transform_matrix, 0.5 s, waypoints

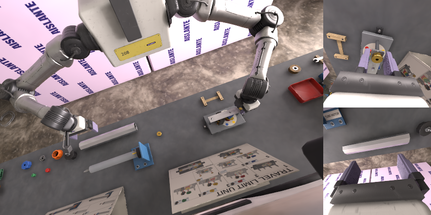R 316 -371 223, 0 0 -100, 0 -100 0, 94. L 418 374 113, 0 0 -100, 100 5 0, 36. Base. Camera 659 24 851, -46 -3 -89, 28 94 -18
right matrix: 1.000 0.000 0.000 0.316 0.000 -1.000 0.000 -0.371 0.000 0.000 -1.000 0.223; gripper: 0.094
left matrix: -0.053 0.999 -0.002 0.418 0.999 0.053 0.002 0.374 0.002 -0.002 -1.000 0.113; gripper: 0.036
base: 0.000 0.000 0.000

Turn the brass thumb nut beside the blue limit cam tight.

right matrix: 1.000 0.000 0.000 0.315 0.000 -1.000 0.000 -0.371 0.000 0.000 -1.000 0.223
left matrix: -0.213 0.977 -0.002 0.418 0.977 0.213 0.002 0.374 0.002 -0.001 -1.000 0.112; gripper: 0.000
